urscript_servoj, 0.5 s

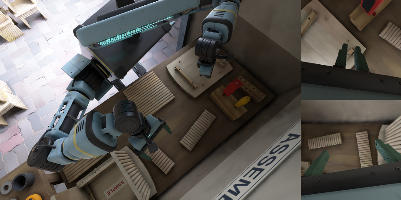R joints 148 60 -82 121 -91 91 -119, 503 -266 295, 53 3 -85, 2 -100 -3, 110. L joints 149 35 -99 118 94 -95 99, 475 162 195, 26 21 -94, 33 -94 -11, 18. Torso joints 309. Base. Camera 527 -288 880, -26 22 -94, 76 65 -6
servoj([2.5803, 1.0504, -1.4331, 2.1197, -1.5967, 1.5964, -2.0756]) # right
rq_move(0) # right
servoj([2.5996, 0.6090, -1.7297, 2.0585, 1.6468, -1.6588, 1.7249]) # left
rq_move(214) # left
set_torso([0.309])
set_base([0.000, 0.000, 0.0000])

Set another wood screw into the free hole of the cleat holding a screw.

servoj([2.5790, 1.0502, -1.4340, 2.1197, -1.5977, 1.5952, -2.0756]) # right
servoj([2.6569, 0.6211, -1.7095, 1.7174, 1.6236, -1.7015, 1.2524]) # left
